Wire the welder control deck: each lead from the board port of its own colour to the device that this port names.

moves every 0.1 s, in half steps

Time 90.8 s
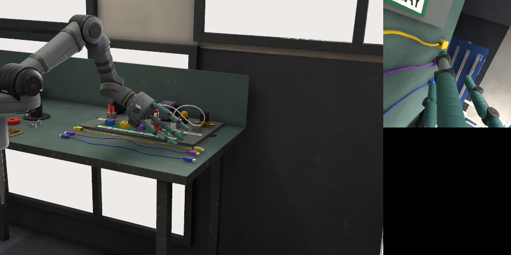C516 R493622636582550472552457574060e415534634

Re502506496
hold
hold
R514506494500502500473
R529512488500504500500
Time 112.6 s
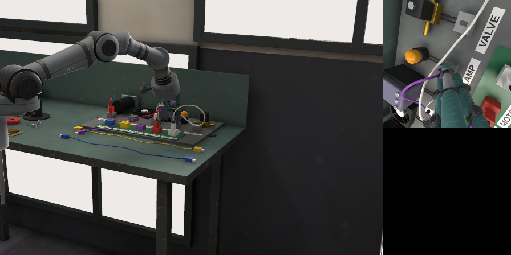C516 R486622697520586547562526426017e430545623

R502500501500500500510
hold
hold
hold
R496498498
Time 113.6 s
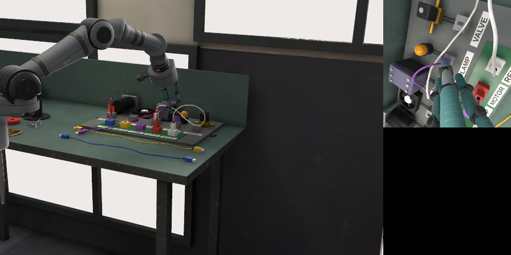C516 R484607691521586547562526426027e427534618

R475410460498500504500
R462418465491506513500e480456483
R446434470484512523500
R428458483481514528500
R416478493478514529500
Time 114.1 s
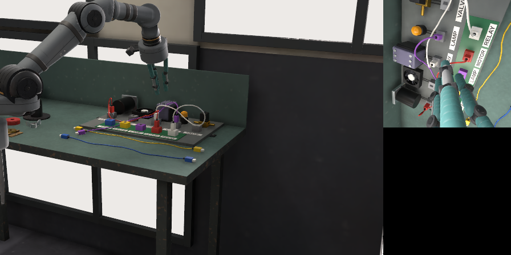C516 R470590684510592537551528418027e421522614

R410492496476516528500
R409500498476518528500
R408502500476518526500
R408502500476516526500
R407502502474516525500
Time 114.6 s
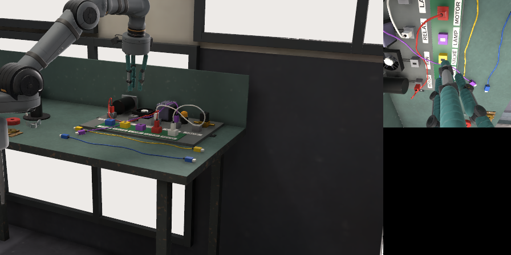C516 R446589683491598517531519407027e414521625

R408502500472518524500
R406502499472518524500
R406504499470518523533
R408504500469518520500
R408508500469516520500
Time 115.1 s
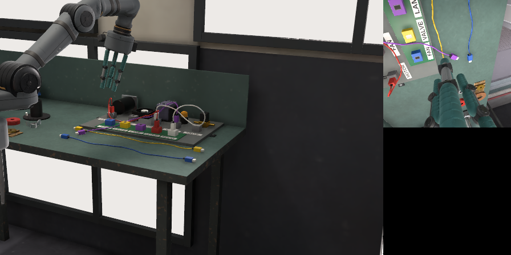C516 R424589683475597497515501401034e408524639

R411522499469516520500
R420540499469516518500
R439566500473514513500
R462586501481510511500e504546527
R480592499490504506500e510544512
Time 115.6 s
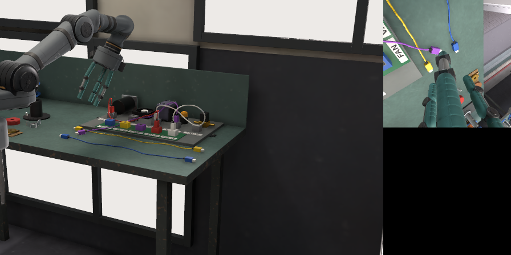C516 R405605683459588478503477403060e404534649

R492586498
R497566501
R499546502
R499524502
hold
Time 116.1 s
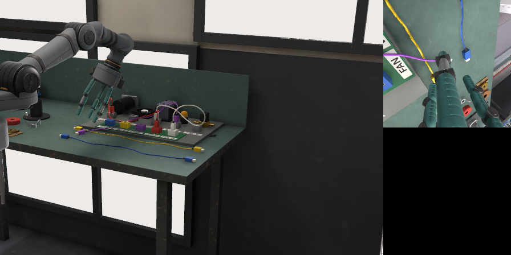C516 R404618683459588477503476403060e406540650

R502500501
hold
R500502500500502500474
R496514495497504505500
R493528492495508511500
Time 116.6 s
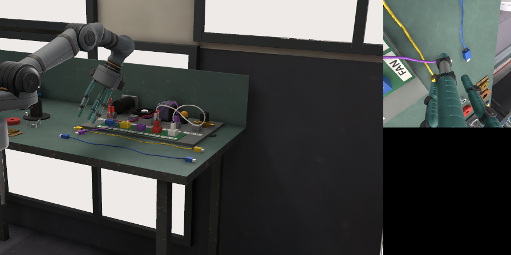C516 R404620683456587477502475403048e407541650

R491538491492514516500
R489540490492516520500
R489536490494512517500
R490528493495508509500
R489520495
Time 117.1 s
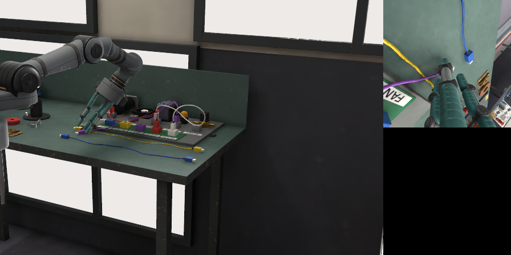C516 R401629680443579477496470405034e412551651

R493514496
R496510498
R496508498
hold
R496508498499500502490
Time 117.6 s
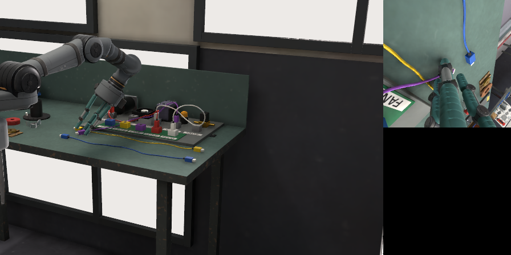C516 R400631680443579478495470405034e412551651

R496508498499500502490
R496508498500500500490
R496508500500500500490
R494506504499500502475
hold
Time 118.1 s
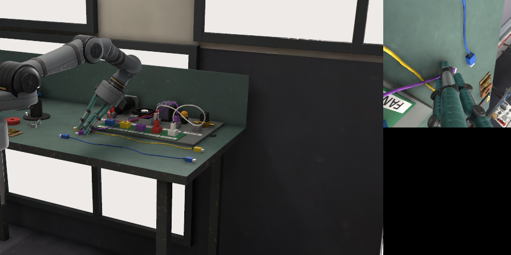C516 R400631680443579477495469405022e412551651

hold
hold
hold
hold
R495498502
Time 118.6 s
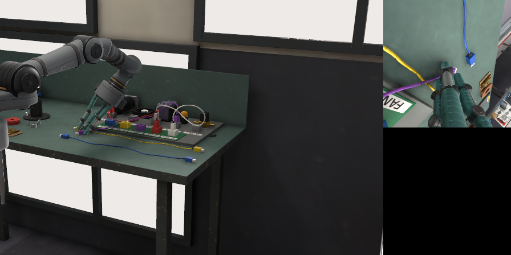C516 R400631680443579477495469405021e412551651

R495486502
R497472501
R501462498
R501468498
hold
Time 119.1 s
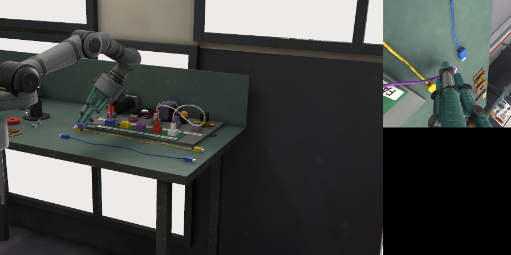C516 R400624680443579478495469405021e411547650

hold
hold
hold
R504480500500500496500
R511462501496502491500
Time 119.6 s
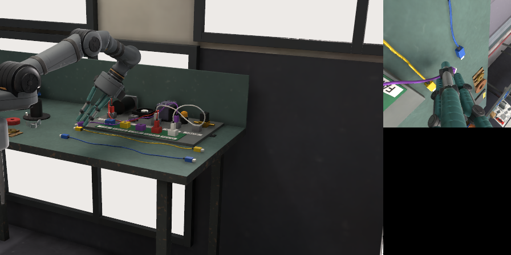C516 R400621680444580477494469405021e410546650

R513448502492504480500
R512442504488506471500
R510438503485506468500
R510440503486508466500
R514442503488508467500
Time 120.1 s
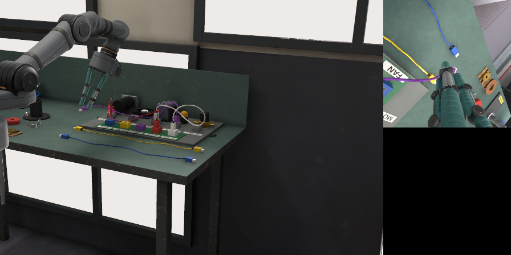C516 R404605681466590471478463410021e402534651

R519444503489508465500
R527450505490508466500
R532456507490508466500
R538464508491510464500
R542474510493510465500
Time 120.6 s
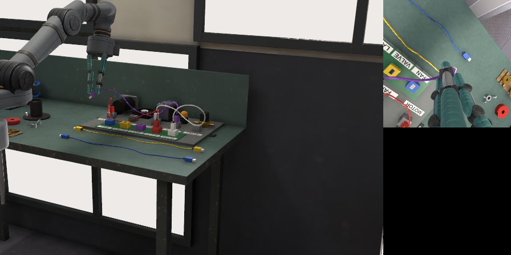C516 R412593683493594466459466415021e393529654

R546482510496508464500
R549490509496508464500
R549494509497508462500
R548496511499508463500e489512508
R546496512500508464500
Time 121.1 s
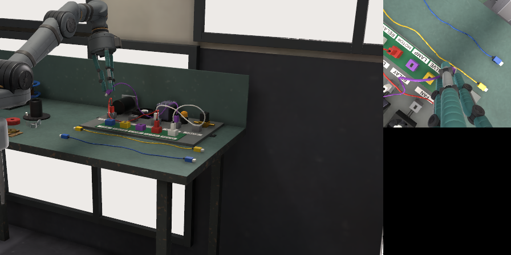C516 R425591685522590462443481420021e388531658

R548496511502508465500
R548496511505508464500
R546498510506506462500
R546498510506506462500
R546500510507506465500
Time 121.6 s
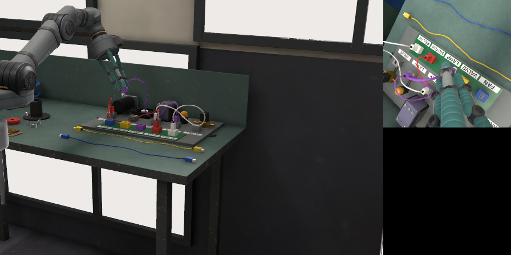C516 R438590688548580463434505425021e386534659

R544506511507506465500
R543514508509506464500
R538526508509504464500
R533538506511502465500
R522558505510502471500
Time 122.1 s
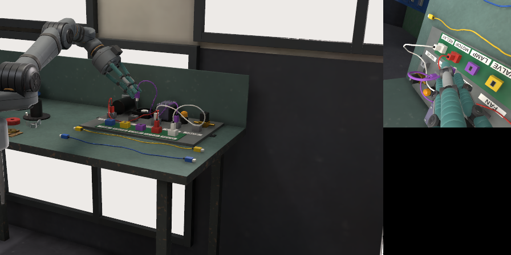C516 R448596690569564466437530428021e386541657

R514574503508502480500
R510574503504500488500
R507564504
R504550502502500501500
R502536501
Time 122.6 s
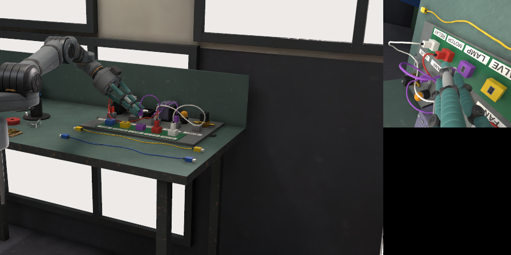C516 R451614690575558467440538430021e386553659

R502524501
R500518500
R500510500
hold
R500500500
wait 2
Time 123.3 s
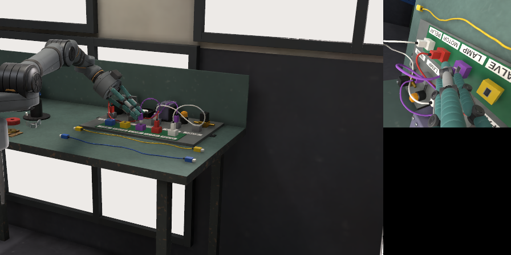C516 R451617690574558468440538430021e386556659

R499506497501502498500
R499512497502504496500
R502514496
R503510495
R506508492
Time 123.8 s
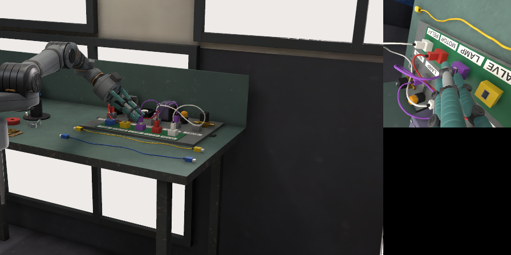C516 R451620690575557467439540431021e386558659

R507510490
R508512493499496502500
R505514496499492502500
R501516498
R500516500498502504500
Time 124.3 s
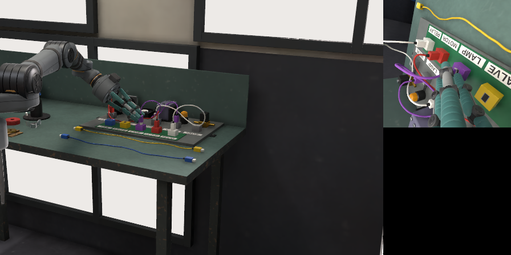C516 R451620689577556471443542429021e386557657

R500518500500512504500
R501518498500518504500
R502520496500512504500
R505520496
R505522496501496507500
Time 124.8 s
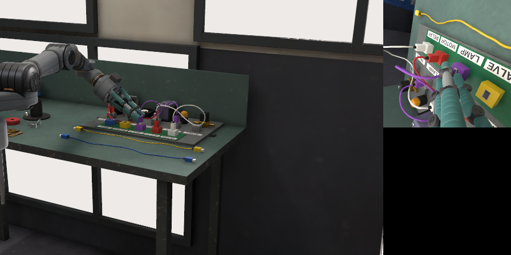C516 R451620689575556464437542434021e386560661

R504524497499492506500
hold
R503524499
hold
hold
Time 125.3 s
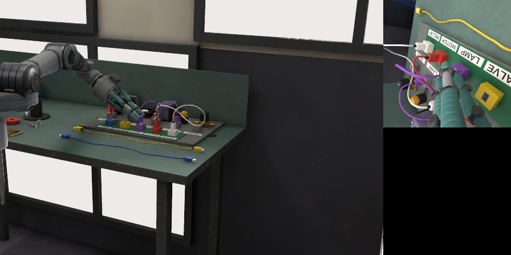C516 R451620689576555467440542432021e386559660

R505508498507500522500e523482473
R506494496512500533500
R505490498510500525500
R497494505
R491500509500500500500
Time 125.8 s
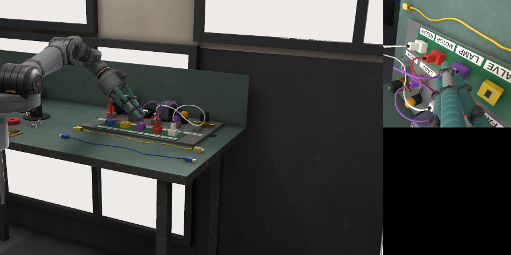C516 R451619689566569471434536434021e391554655

R496504503
R505508496
R505508494
R503506499500494500500
R502506501500490500500
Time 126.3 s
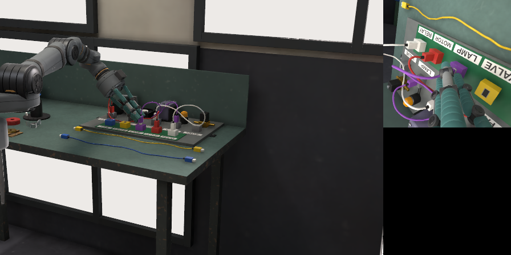C516 R451620689567568471435536433021e390554654

R499506502500492500500
R496506503
R497508501499510502500
R498508499501520503500
R500510500501516503500
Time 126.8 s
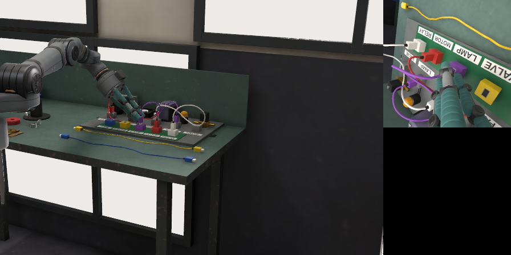C516 R451620689566568469432536436021e390555656

R501510498
R501512498500496500500
R500512500499492502500
R498512499499492502500
hold
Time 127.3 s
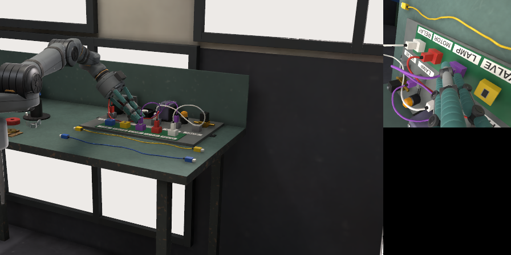C516 R451621689568568470434537434021e390555656

R500510500
hold
hold
R500506500
R500502500501500503510
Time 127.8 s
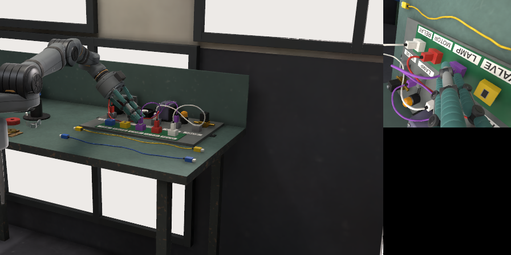C516 R451621689568568471434537434021e390555655

R500500500
hold
hold
R502500501499498502500
R502500501502486505500
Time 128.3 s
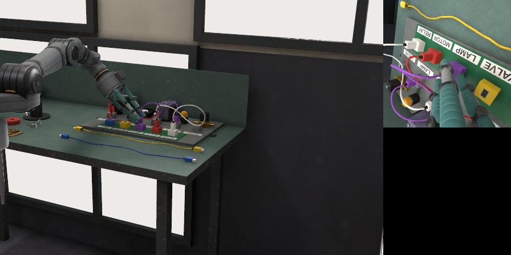C516 R451621689567569471434536434032e390555655

R500500496503474508500
R499498493503468511500
R498498495503466511504
R498498499503466513500
R499500497501466512500
